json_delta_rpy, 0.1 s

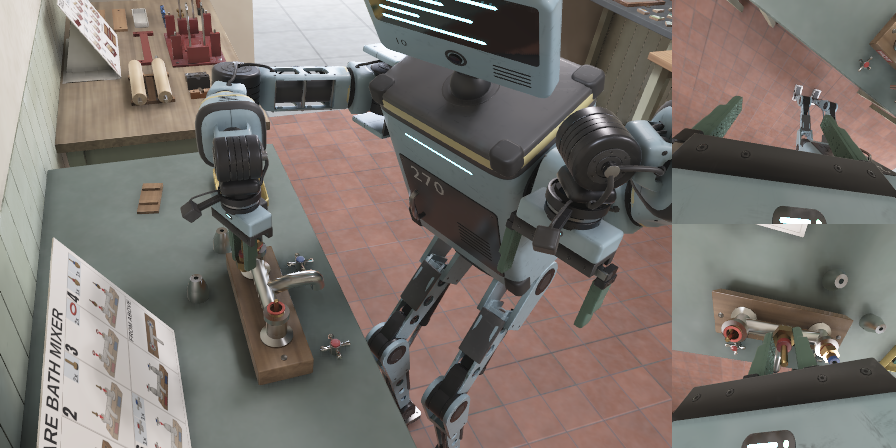R 526 -93 164, 0 0 -100, 9 -100 0, 26. L 339 351 342, 0 0 -100, 0 -100 0, 110. Base. Camera 900 587 850, -51 -60 -62, -79 62 5

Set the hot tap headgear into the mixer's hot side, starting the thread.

{"right": {"position": {"x": -1.1, "y": 16.9, "z": 7.3}, "rotation": {"roll": -0.4, "pitch": -0.1, "yaw": 7.6}, "grip": 0.00}}
